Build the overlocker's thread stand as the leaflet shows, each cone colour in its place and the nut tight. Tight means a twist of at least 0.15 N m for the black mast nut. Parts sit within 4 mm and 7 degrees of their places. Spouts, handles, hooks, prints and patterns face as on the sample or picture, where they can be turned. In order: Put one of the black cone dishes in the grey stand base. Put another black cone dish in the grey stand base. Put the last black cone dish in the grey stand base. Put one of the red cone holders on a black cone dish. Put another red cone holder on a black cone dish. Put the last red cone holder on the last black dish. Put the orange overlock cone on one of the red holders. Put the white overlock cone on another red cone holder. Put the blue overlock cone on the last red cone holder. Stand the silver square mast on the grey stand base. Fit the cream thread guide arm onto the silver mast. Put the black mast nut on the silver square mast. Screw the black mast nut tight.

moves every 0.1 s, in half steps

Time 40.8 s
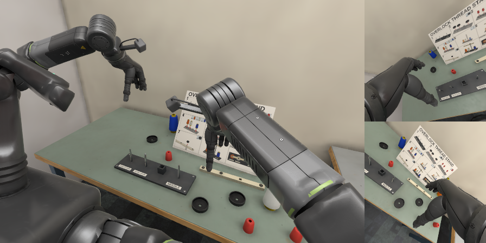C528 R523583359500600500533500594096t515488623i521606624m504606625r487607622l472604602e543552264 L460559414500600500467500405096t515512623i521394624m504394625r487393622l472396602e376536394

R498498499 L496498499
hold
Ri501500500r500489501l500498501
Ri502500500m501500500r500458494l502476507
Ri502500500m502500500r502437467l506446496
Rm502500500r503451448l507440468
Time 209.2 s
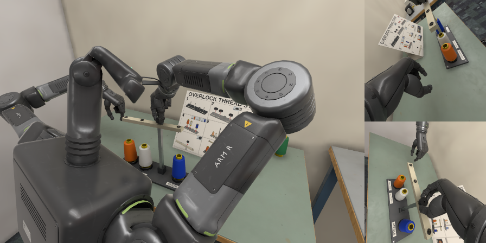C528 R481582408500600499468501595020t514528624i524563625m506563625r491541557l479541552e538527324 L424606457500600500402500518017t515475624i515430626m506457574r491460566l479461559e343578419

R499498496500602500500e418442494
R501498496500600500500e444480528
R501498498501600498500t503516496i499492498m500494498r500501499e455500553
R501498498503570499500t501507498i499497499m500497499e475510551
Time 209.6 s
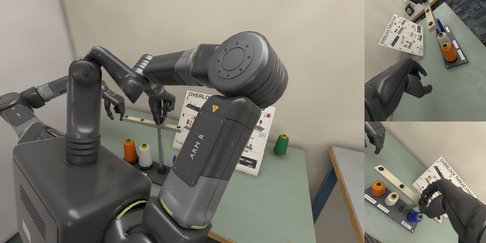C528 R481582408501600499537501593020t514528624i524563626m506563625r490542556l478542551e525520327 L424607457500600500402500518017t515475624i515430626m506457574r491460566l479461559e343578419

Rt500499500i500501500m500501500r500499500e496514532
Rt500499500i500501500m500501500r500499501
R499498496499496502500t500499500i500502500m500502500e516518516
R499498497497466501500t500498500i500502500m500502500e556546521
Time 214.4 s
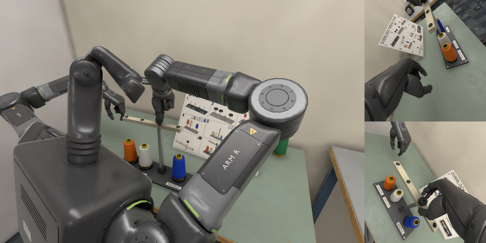C528 R481582408500600499484501599035t514521625i524572626m506571625r491541561l479540555e547541334 L424606457500600500402500518017t515475624i515430626m506457574r491460566l479461559e343578419

R499498496500396500500r500500502l501498503
R499498497500398500500r500500502
R501498498502396501500
R501500498502396501500r499500502l500500501e485564558
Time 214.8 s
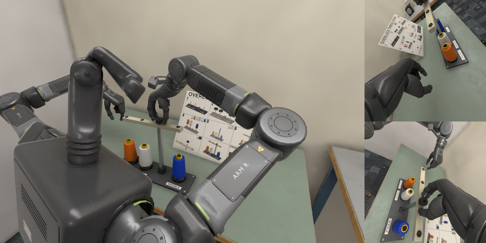C528 R481582408500600499422501563036t514521625i524572626m506572625r491540563l479538558e552558342 L424606457500600500402500518017t515475624i515430626m506457574r491460566l479461559e343578419

R501500496502396501500r499500502
R499498496502396501500r500500502l500501501
R499498497500398500500
R501498498500396500500r500500501l500501501e423502567
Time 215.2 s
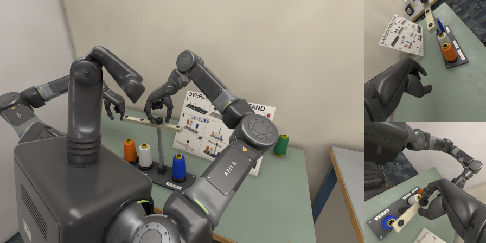C528 R481582408500600500400500495036t514521625i524572626m506572625r490540566l479539559e544567355 L424606457500600500402500518017t515475624i515430626m506457574r491460566l479461559e343577419

R501498498500412500500t501505500i500493500m500495500l500500501e433478543
R499498496503450499500t501506500
Rt500506500i499493500m500495500e485482506
Rt500505500i499493500m500495500
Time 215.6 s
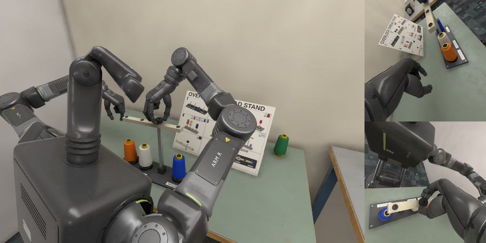C528 R481582408500600500410500456025t515527625i524565626m506567625r490540566l479539560e535564360 L424606457500600500402500518017t515475624i515430626m506457574r491460566l479461559e343577419

Rt500500499i500493500m500495500
R501498498t501505499i500496499m500498499
Rt501513497i499495498m500497498r500500497l500501498
R501498498500504500500t502520494i498494497m500495497l501500497
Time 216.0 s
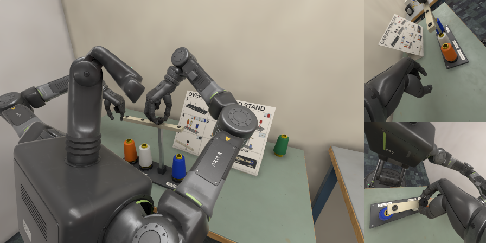C528 R481582408500600500410500456022t515527625i524562626m506565625r490540565l479539559e535563360 L424606457500600500402500518017t515475624i515430626m506457574r491460566l479461559e343578419

R499498496500534500500i498492497m500493497r500500497l501500497
R497498495500572500500t502518495i499490497m500491497r500500497l501501497e552488456
R497498495500596500500i499489497r500500497l501500498
R497498495502602501500r500500497l500500498
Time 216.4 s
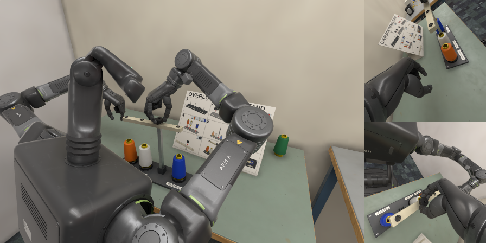C528 R481582408500600499400500496020t514529624i524562626m507565625r490540561l479540555e544562352 L424606457500600500402500518017t515475624i515430626m506457574r491460566l479461559e343578419

R497498497502606501500r500500497l500500498e547456427
R497498497502604501500
R496498499500604500500i498491497r500501498l500501498e508422431
R496498499500602500500
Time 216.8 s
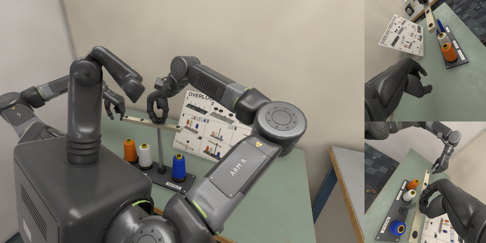C528 R480582408500600500423501564020t514528624i525562626m507565625r490540558l479540553e551550338 L424606457500600500402500518017t515475624i515430626m506457574r491460566l479461559e343577419

R498498499502604501500
R500498500502604501500t504518495r500501498l500501499e442398453
R502498501502604501500
R502498501500604500500e430442507
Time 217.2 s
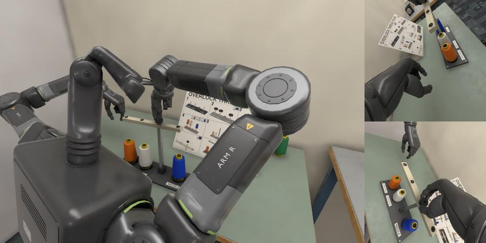C528 R480582408501600500486500599020t514528624i524562626m507565625r490541556l478541551e540530328 L424606457500600500402500518017t515475624i515430626m506457574r491460566l479461559e343578419

R502498501500604500500t505518495m499492497r499502499e441476538
R502498501501602503500t504516496i498492498m499493498r499501500e446496556
R501498498502572501500t501507499i499497499m500497499r500501500e458500545
R499498497500532500500t499500500i500500499m501501500r501499500
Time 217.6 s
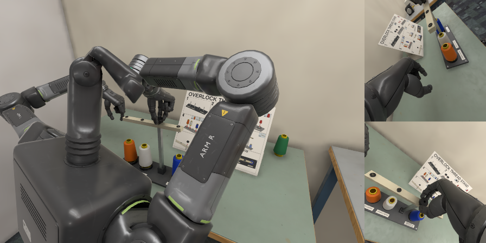C528 R480582409500600501549499587021t515528625i524562626m506565625r490542556l478541551e530527336 L424607458500600500402500518017t515475624i515430626m506457574r491460566l479461559e343578419

Rt499499500i500501500m501501500
R501498496500496500500t500499500i500502500m500502500r500499500
R501498496500466500500t500498500i500502500m500502500
R501498496500428500500t500496500i500505500m500504500
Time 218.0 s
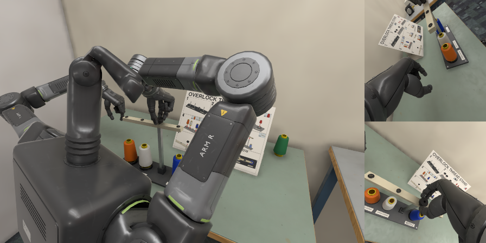C528 R480582409500600500544500590025t514526625i524565626m507567626r490541556l478541551e532529336 L424606457501600500402500518017t515475624i515430626m506457574r491460566l479461559e343578419

R504498495499404502500t501494500i500508500m500506500r500498503l500500503
R504498495499396502500t501497500m500504500r500499506l500499503e582578495
R504498495500396500500l501498506
R501498496502396501500i499501500m499500500r500500503
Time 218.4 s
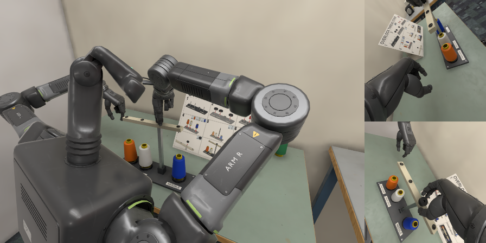C528 R481582408500600499475501597036t515521625i524572626m507572626r490540561l478540555e548544335 L424606457500600500402500518017t515475624i515430626m506457574r491460566l479461559e343578419

R501498496502398501500i499500500r500500502l500500503
R501498496500396500500r500500502l500500502
R501498498500396500500r500500502e492572556
R501500498500396500500r500500502
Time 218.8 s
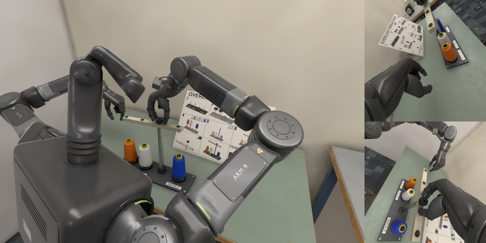C528 R481582408500600499417500556036t515522625i523572626m506572626r490540564l479540559e552561344 L424606458500600500402500518017t515475624i515430626m506457574r491460566l479461559e343578419

R501498498502396501500e457542568
R499498496502396501500r500500501
R499498496502396501500e433512564
R501500498501398498500t500503500i500497500m500498500e422482557
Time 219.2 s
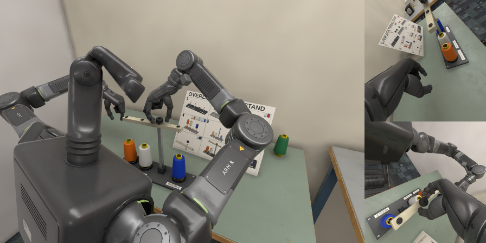C528 R481582408499600500401499486036t515522625i523572626m506572626r491540565l479539559e542568357 L424606457500600500402500518017t515475624i515430626m506457574r491460566l479461559e343577419

R501498498501430498500t500506500i500494500m500494500e443464532
Ri500494500
Rt500505500i500494500m500494500e497486497
R503498497500500500500t500505500i500494500m500494500
